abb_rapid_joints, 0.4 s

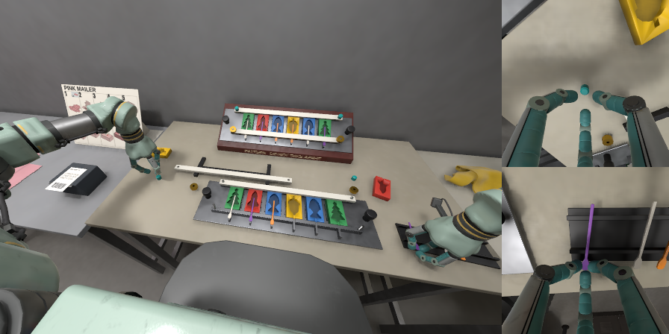R joints 83 86 -96 121 -126 94 -47, 337 -441 25, 0 0 -100, -57 -82 0, 8, tips 0 -14 146, 10 7 146, -9 5 145. L joints 93 67 -101 90 -119 98 -7, 480 460 58, 0 0 -100, 100 0 0, 27, tips 0 21 146, 19 -11 146, -19 -11 145. Torso joints 356. Base. Camera 104 13 541, 68 11 -73, 16 -99 0
T_ROB_R: MoveAbsJ [82.9,85.8,-96.2,121.2,-125.5,94.0,-47.4], vmax, fine, tool0;
T_ROB_R: g_MoveTo 7.8;
T_ROB_R: Set_thumb [0.0,-13.6,146.2];
T_ROB_R: Set_index [9.9,7.0,146.0];
T_ROB_R: Set_middle [-8.7,5.1,144.7];
T_ROB_L: MoveAbsJ [93.3,66.6,-101.1,89.9,-118.8,98.4,-7.1], vmax, fine, tool0;
T_ROB_L: g_MoveTo 27.0;
T_ROB_L: Set_thumb [0.0,21.1,145.5];
T_ROB_L: Set_index [19.0,-10.9,145.7];
T_ROB_L: Set_middle [-18.6,-10.8,145.5];
Set_torso [356.3];
Set_base [0.0,0.0,0.0];

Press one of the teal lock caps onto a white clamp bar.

T_ROB_R: MoveAbsJ [87.6,83.8,-91.7,126.3,-125.5,104.5,-46.5], vmax, fine, tool0;
T_ROB_R: g_MoveTo 0.0;
T_ROB_R: Set_thumb [0.0,-10.3,144.8];
T_ROB_R: Set_index [6.8,2.2,144.1];
T_ROB_R: Set_middle [-7.7,4.5,144.3];
T_ROB_L: MoveAbsJ [93.2,66.7,-101.1,90.0,-118.8,98.2,-7.0], vmax, fine, tool0;
T_ROB_L: g_MoveTo 24.7;
T_ROB_L: Set_thumb [0.0,20.0,146.0];
T_ROB_L: Set_index [17.1,-9.5,146.1];
T_ROB_L: Set_middle [-16.8,-9.9,145.8];
